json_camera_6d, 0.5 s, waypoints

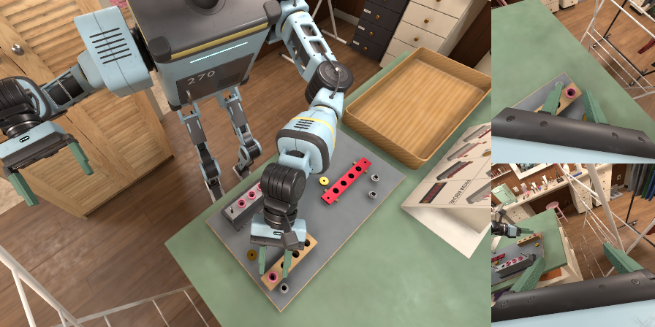R -388 44 526, 52 85 2, -84 52 -18, 110. L 63 236 562, -6 95 30, -99 -10 12, 40. Base. Camera 702, -5 -52 -85
{"right": {"position": [-0.388, 0.044, 0.526], "rotation": [0.161, -0.077, -0.984, -0.837, 0.517, -0.177], "gripper": 0.110}, "left": {"position": [0.063, 0.236, 0.562], "rotation": [-0.143, 0.290, -0.946, -0.988, -0.099, 0.119], "gripper": 0.040}, "base": [0.000, 0.000, 0.000]}

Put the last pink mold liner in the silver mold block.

{"right": {"position": [-0.388, 0.044, 0.526], "rotation": [0.160, -0.077, -0.984, -0.837, 0.517, -0.177], "gripper": 0.110}, "left": {"position": [0.063, 0.262, 0.584], "rotation": [-0.144, 0.285, -0.948, -0.987, -0.109, 0.117], "gripper": 0.040}, "base": [0.000, 0.000, 0.000]}
